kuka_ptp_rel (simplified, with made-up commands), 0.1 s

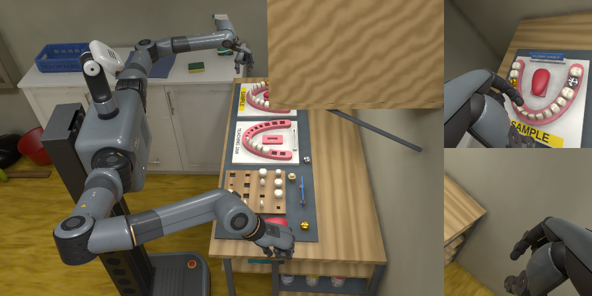R joints 83 114 -83 120 89 -50 30, 539 -429 330, 0 -1 -100, 100 -1 0, 13, tips 17 26 123, 25 66 125, 6 44 75, -13 40 67. L joints -4 89 4 88 80 -69 41, 497 622 229, -11 -25 -96, -75 -61 25, 31, tips 17 -14 123, 26 -78 125, 6 -44 75, -13 -40 67. Torso joints 767. Camera 473 -1009 1270, -6 73 -69, 100 -1 -9

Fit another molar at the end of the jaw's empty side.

R: PTP_REL {A1 0.04, A2 0.01, A3 0.02, A4 -0.06, A5 0.10, A6 -0.04, A7 -0.09}
R: GRIP(13.0)
L: PTP_REL {A1 5.26, A2 -2.97, A3 -5.64, A4 1.39, A5 -2.75, A6 -1.08, A7 3.40}
L: GRIP(30.4)
